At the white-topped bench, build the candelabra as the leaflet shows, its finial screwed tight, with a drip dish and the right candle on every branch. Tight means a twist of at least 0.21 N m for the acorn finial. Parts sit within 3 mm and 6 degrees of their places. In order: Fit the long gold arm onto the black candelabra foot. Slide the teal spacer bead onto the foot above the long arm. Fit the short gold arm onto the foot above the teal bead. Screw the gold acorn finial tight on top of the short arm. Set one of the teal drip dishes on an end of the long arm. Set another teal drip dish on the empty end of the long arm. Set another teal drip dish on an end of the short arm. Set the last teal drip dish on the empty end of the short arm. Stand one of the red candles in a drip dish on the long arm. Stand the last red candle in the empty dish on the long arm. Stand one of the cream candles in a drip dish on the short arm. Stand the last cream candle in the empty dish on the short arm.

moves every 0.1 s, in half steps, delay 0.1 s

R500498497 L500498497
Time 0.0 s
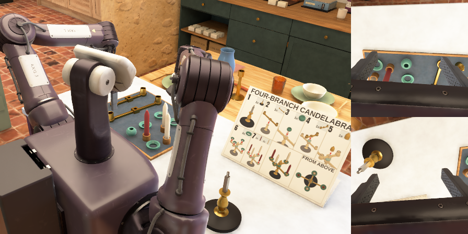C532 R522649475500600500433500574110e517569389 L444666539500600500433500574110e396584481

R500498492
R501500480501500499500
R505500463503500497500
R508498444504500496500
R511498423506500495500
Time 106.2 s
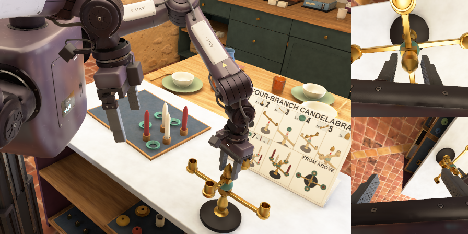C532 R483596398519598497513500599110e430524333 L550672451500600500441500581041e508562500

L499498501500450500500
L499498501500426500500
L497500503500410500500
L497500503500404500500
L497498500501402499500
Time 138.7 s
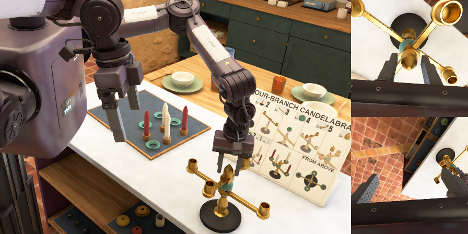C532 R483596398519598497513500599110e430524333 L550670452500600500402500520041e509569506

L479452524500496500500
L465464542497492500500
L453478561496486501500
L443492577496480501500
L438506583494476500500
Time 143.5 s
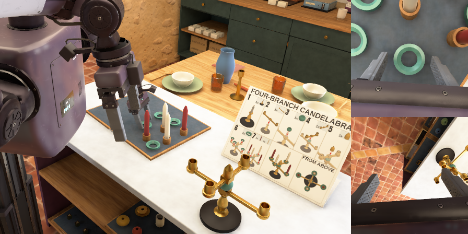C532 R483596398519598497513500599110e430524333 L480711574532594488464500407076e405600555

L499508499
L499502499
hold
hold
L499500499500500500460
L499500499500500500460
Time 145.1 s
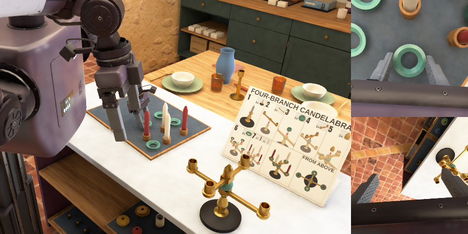C532 R483596398519598497513500599110e430524333 L480708574531594488464500407056e404599555

L502418490e474474492
L506404483499502499500e471474489
L517398474499504499500e479474492
L526400463500504500500e489476497
L536410451500504500500e499484501
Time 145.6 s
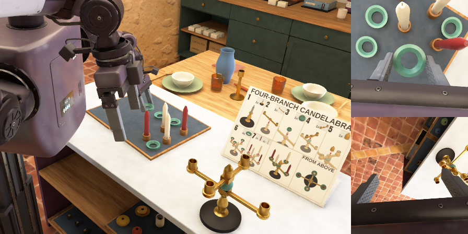C532 R483596398519598497513500599110e430524333 L484683569532594487462500407056e397592553

L545422440500506500500e514494509
L551434432500506500500e525498515
L556448425500506500500e534502520
L559460419499506499500e550502525
L562468417499506499500e561500528
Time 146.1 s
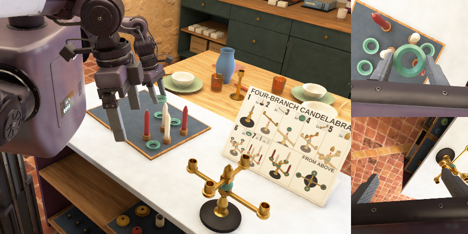C532 R483596398519598497513500599110e430524333 L499666550531594486457500410056e404591557

L562476414500506500500e574496530
L562482414500506500500e582496528
L562486411499508499500e589492524
L562486411499506499500
L560486411500506500500
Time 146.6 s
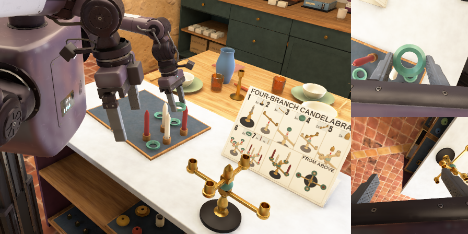C532 R483596398519598497513500599110e430524333 L515662528530594484452500412056e423590563

L558486409500506500500
L558488409499506499500
L557488411499506499500
L554488411500506500500
L554488408501506499500
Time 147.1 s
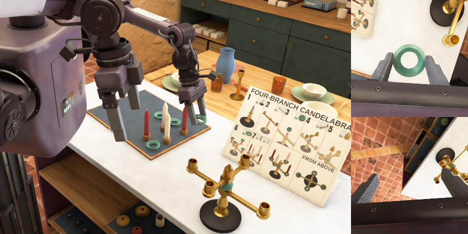C532 R483596398519598497513500599110e430524333 L534659501529594482447500415056e459582561

L555490406501506499500e610476454
L554490405499506499500e602474445
L553490406499506499500
L551490408500506500500
L548492405500506500500
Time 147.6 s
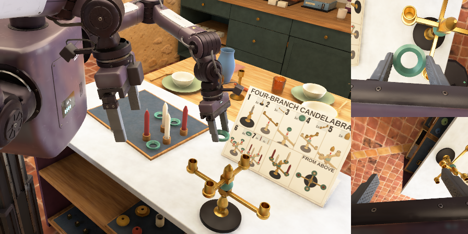C532 R483596398519598497513500599110e430524333 L548657477528594480442500418056e482577550

L548496405499506499500
L548498405499506499500
L550502406500506497500
L548510407501506499500
L550518409500506500500
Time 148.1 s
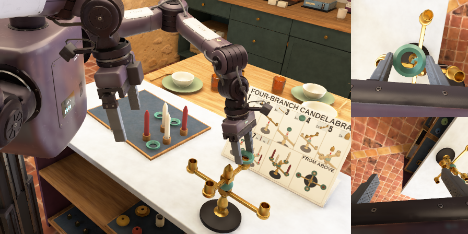C532 R483596398519598497513500599110e430524333 L564658448526594479437500422056e504576522

L547530414499506499500
L543544426500504497500
L532552444500504497500
L520550466
L512540486
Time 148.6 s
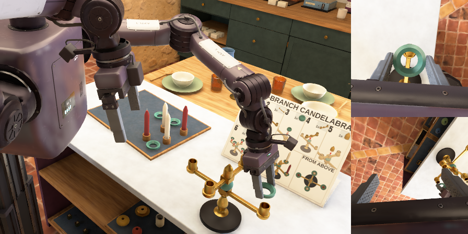C532 R483596397519598497513500599110e430524333 L575670429526594478434500425056e511583500

L504526499
L500514503500500500500
hold
hold
hold
hold
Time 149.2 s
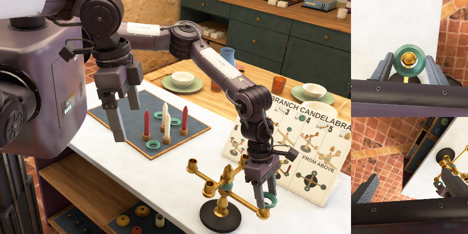C532 R483596397519598497513500599110e430524333 L575675428526594478434500425056e512586498

hold
L497498506
hold
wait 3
L499504499
L499508499
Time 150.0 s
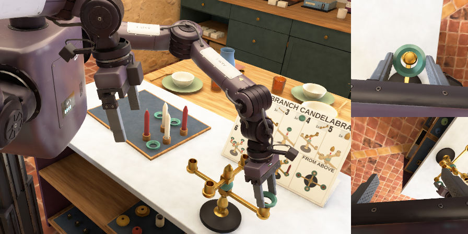C532 R483596398519598497513500599110e430524333 L576675429526594478434500425056e512586498

L497510500e501498489
L497508500e499502493
L497508500e500506492
L496510501e500508492
L499508501
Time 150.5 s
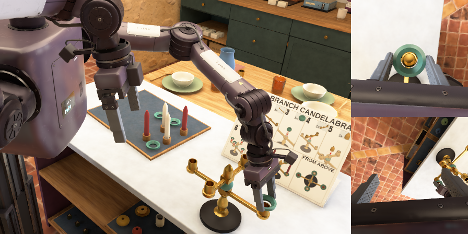C532 R483596398519598497513500599110e430523332 L576678428526594478434500425056e512586497

L499510501
L499508501
L496508501
L496508501
L497510500
